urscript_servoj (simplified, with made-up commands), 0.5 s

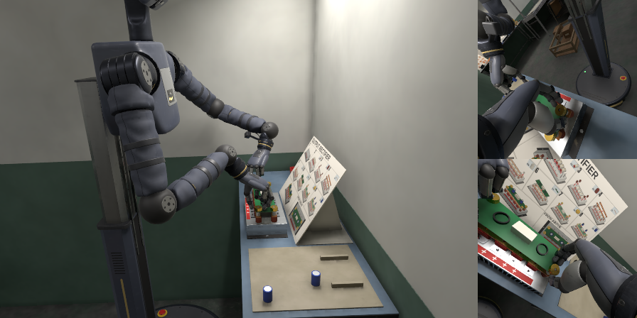R joints 10 19 -56 112 -11 -80 54, 396 -32 959, 0 -1 -100, 100 9 0, 28, tips 14 26 124, 24 70 125, 6 69 126, -10 42 57, -22 41 51. L joints 35 44 -59 92 90 -78 -92, 390 184 960, 0 1 -100, 56 83 1, 28, tips 14 -25 124, 25 -68 126, 6 -68 125, -10 -43 56, -22 -42 51. Torso joints 923. Base. Camera 369 -1039 1475, -3 95 -32, 100 2 -4
right: servoj([0.1705, 0.3339, -0.9799, 1.9633, -0.1945, -1.3968, 0.9487])
right: rq_move(180)
right: set_thumb([0.014, 0.026, 0.124])
right: set_index([0.024, 0.070, 0.125])
right: set_middle([0.006, 0.069, 0.126])
right: set_ring([-0.010, 0.042, 0.057])
right: set_little([-0.022, 0.041, 0.051])
left: servoj([0.6082, 0.7747, -1.0367, 1.5994, 1.5735, -1.3599, -1.5974])
left: rq_move(181)
left: set_thumb([0.014, -0.025, 0.124])
left: set_index([0.025, -0.068, 0.126])
left: set_middle([0.006, -0.068, 0.125])
left: set_ring([-0.010, -0.043, 0.056])
left: set_little([-0.022, -0.042, 0.051])
set_torso([0.923])
set_base([0.000, 0.000, 0.0000])

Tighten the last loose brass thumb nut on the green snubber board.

right: servoj([0.5657, 0.6414, -1.2395, 1.8878, 0.7253, -0.8529, 0.0197])
right: rq_move(176)
right: set_thumb([0.015, 0.026, 0.124])
right: set_index([0.024, 0.069, 0.125])
right: set_ring([-0.010, 0.039, 0.064])
right: set_little([-0.021, 0.039, 0.059])
left: servoj([0.1288, 0.8794, -0.6743, 1.9467, 1.0333, -0.8575, -0.4842])
left: rq_move(176)
left: set_thumb([0.015, -0.024, 0.124])
left: set_index([0.023, -0.069, 0.125])
left: set_ring([-0.010, -0.042, 0.061])
left: set_little([-0.022, -0.041, 0.055])
set_base([0.000, 0.000, -0.0003])
